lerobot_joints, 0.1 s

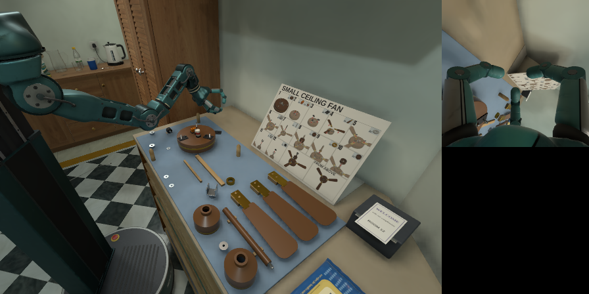R joints -46 50 76 -7 -103 68, 599 373 129, 83 -14 -55, 43 -47 77, 42, tips 0 -29 137, 25 15 137, -25 14 137. Torso joints 594. Base. Camera 536 -562 566, 4 81 -58, 100 -7 -2
{"j1.pos": -46.1, "j2.pos": 49.9, "j3.pos": 75.9, "j4.pos": -7.1, "j5.pos": -102.7, "j6.pos": 68.4, "grip.pos": 28, "thumb_x.pos": 0.0, "thumb_y.pos": -29.4, "thumb_z.pos": 136.8, "index_x.pos": 25.5, "index_y.pos": 14.7, "index_z.pos": 136.7, "middle_x.pos": -25.0, "middle_y.pos": 14.4, "middle_z.pos": 136.7, "t1.pos": 593.9, "forward.pos": 0.0, "left.pos": 0.0, "turn_left.pos": 0.0}

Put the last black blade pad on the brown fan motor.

{"j1.pos": -44.1, "j2.pos": 52.3, "j3.pos": 71.4, "j4.pos": 0.3, "j5.pos": -98.6, "j6.pos": 88.7, "grip.pos": 28, "thumb_x.pos": 0.0, "thumb_y.pos": -29.4, "thumb_z.pos": 136.9, "index_x.pos": 25.0, "index_y.pos": 14.7, "index_z.pos": 136.8, "middle_x.pos": -24.6, "middle_y.pos": 14.5, "middle_z.pos": 136.7, "t1.pos": 593.9, "forward.pos": 0.0, "left.pos": 0.0, "turn_left.pos": 0.0}
